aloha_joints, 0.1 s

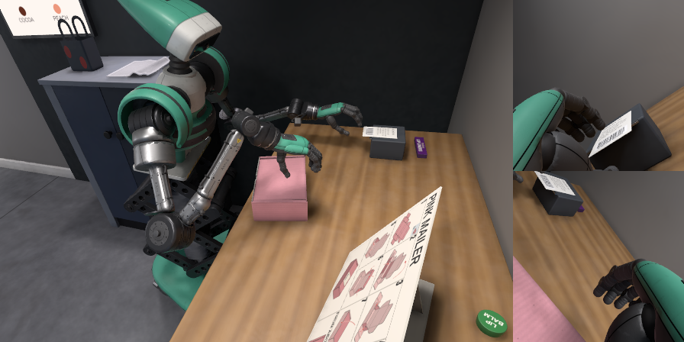R joints 28 42 0 138 53 -91 14, 458 -197 146, 15 7 -99, 89 42 17, 57, tips 15 11 124, 21 83 125, 4 82 125, -12 83 121, -27 86 109. L joints 18 24 -16 118 -6 -35 30, 618 160 89, 73 -11 -67, -66 9 -74, 43, tips 15 -18 124, 21 -76 125, 4 -76 125, -12 -77 122, -28 -79 109. Torso joints 181. Base. Camera 530 -922 649, -21 80 -57, 98 20 -9
[0.317, 0.422, -0.274, 2.057, -0.100, -0.609, 0.532, 0.45, 0.015, -0.018, 0.124, 0.021, -0.076, 0.125, 0.004, -0.076, 0.125, -0.012, -0.077, 0.122, -0.028, -0.079, 0.109, 0.486, 0.738, 0.006, 2.410, 0.921, -1.588, 0.243, 0.59, 0.015, 0.011, 0.124, 0.021, 0.083, 0.125, 0.004, 0.082, 0.125, -0.012, 0.083, 0.121, -0.027, 0.086, 0.109, 0.181, 0.000, 0.000, 0.000]

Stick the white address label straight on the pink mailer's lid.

[0.342, 0.413, -0.280, 2.020, -0.101, -0.601, 0.528, 0.35, 0.015, -0.023, 0.124, 0.021, -0.071, 0.125, 0.004, -0.071, 0.125, -0.013, -0.071, 0.122, -0.028, -0.072, 0.109, 0.486, 0.738, 0.005, 2.410, 0.921, -1.588, 0.243, 0.59, 0.015, 0.011, 0.124, 0.021, 0.083, 0.125, 0.004, 0.083, 0.125, -0.012, 0.084, 0.121, -0.027, 0.086, 0.109, 0.181, 0.000, 0.000, 0.000]
